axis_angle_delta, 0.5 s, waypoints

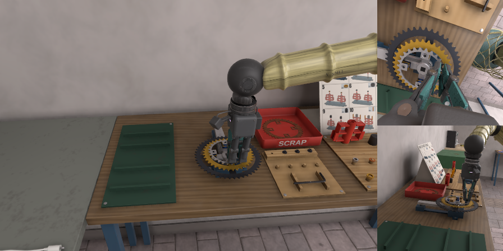R 631 -35 92, 1 1 -100, -98 18 -1, 8. Camera 119 229 558, 81 -20 -55, -25 -97 -2

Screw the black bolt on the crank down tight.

position: -1.1 1.0 -0.1; rotation: 0.01 0.01 -1.00 61.1; gripper: 0.0
